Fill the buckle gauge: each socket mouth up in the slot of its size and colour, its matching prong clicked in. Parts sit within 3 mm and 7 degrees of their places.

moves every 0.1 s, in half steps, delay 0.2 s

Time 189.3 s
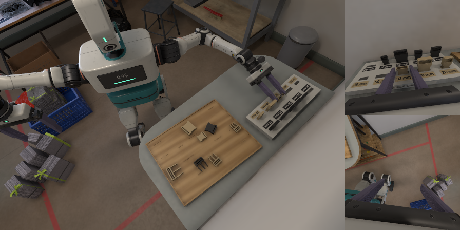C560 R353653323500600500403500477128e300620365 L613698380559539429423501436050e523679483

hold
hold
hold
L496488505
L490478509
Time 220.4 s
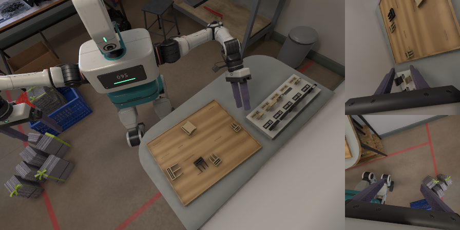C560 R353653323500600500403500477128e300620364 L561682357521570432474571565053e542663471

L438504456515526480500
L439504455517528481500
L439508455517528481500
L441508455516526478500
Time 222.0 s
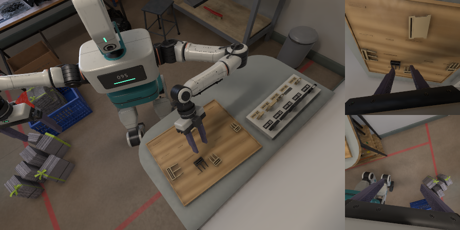C560 R353653323500600500403500477128e300620364 L509691315526586456569516571053e550638392

L501522472507514490500
L505516483505510493500
L503508493
L501502498
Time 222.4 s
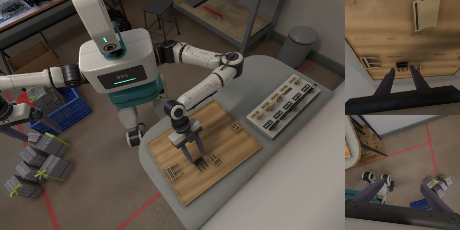C560 R353653323500600500403500477128e300620364 L506696307529587460579502562053e544638382

hold
hold
L500510500
L502520501
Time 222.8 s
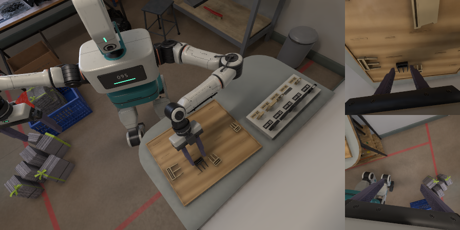C560 R353653323500600500403500477128e300620364 L507698306529587460580500559053e544639381

L502524501
L500522500
L500518500
L500510500
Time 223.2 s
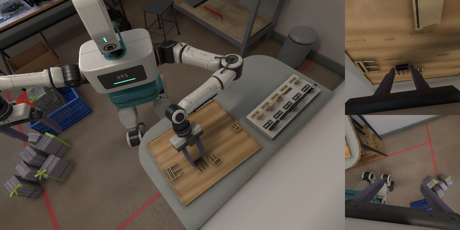C560 R353653323500600500403500477128e300620364 L507702306529587460580500559053e544640381

L500504500
hold
hold
L500500500500500500460
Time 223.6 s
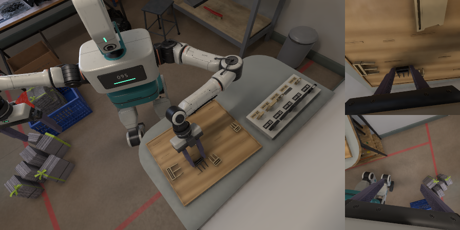C560 R353653323500600500403500477128e300620364 L507704306529587460580500559053e544641381

L500500500500500500460
L500500500500500500460
L500500500500500500460
L500498500500500500490
L500492500500500500490
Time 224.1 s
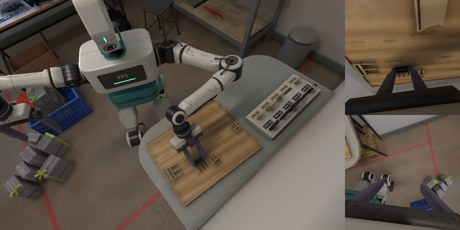C560 R353653323500600500403500477128e300620364 L507704306529587460580500559045e544642381

L501484498500500500490
L501478498
L500480500
L499488502
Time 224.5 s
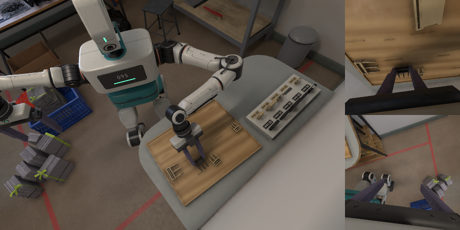C560 R353653323500600500403500477128e300620364 L507702305529587460580500559045e544641381

hold
hold
hold
L507494503497496503500
L518488510495490507500e514492523
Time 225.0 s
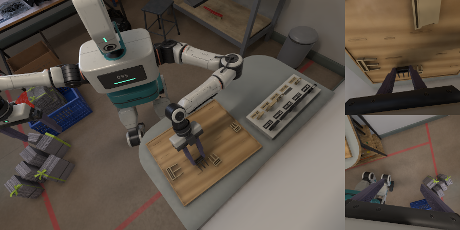C560 R353653323500600500403500477128e300620364 L507700306529587460580500559045e544640382

L530484517491486511500
L538482523489482515500
L550484530486478518500
L558482533485474520500
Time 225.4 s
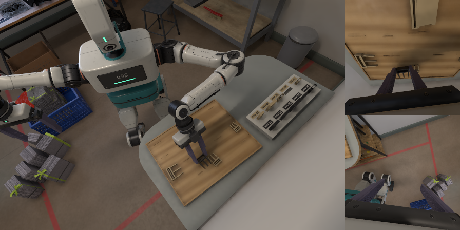C560 R353653323500600500403500477128e300620364 L509698307528587459577505563045e547639387

L560484534485472520500
L561484535483472519500
L561486536483474519500
L561486536484474522500
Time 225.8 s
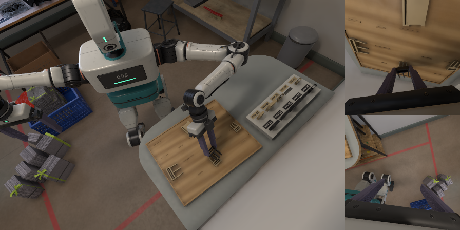C560 R353653323500600500403500477128e300620364 L522693314523585454561524575045e555642403

L561486536484474522500
L561486536483472519500
L561488535483472519500
L561488535484474522500
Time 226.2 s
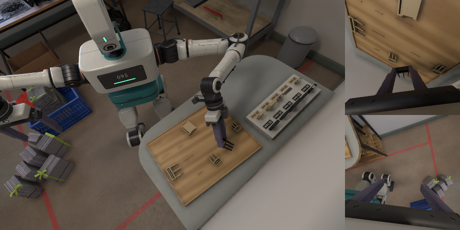C560 R353653323500600500403500477128e300620364 L534691321520583448542540581045e558646423

L561486535484474522500
L561488536483472519500
L561488536483472519500
L561488536483474521500e478522562
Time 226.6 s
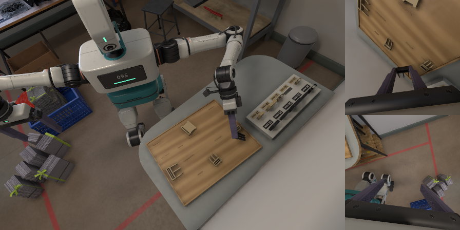C560 R353653323500600500403500477128e300620364 L549687330518579441515557581045e557650440

L561490535483474521500e478526558
L561490535483474519500
L561488536485472520500
L561490536484472522500
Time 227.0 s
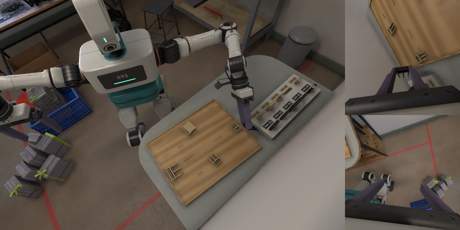C560 R353653323500600500403500477128e300620364 L563685338519573435489567573045e553655454

L561490535483474521500
L561490535483474519500
L561490536483472519500e481516529
L561490536483472521500e482522523
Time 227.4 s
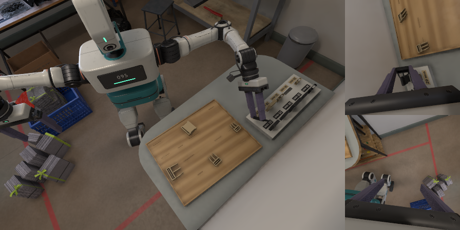C560 R353653323500600500403500477128e300620364 L576683345521569430464572560045e548658463

L562490537483474521500
L563490535483474519500
L561494536485472520500
L561490535483472519500
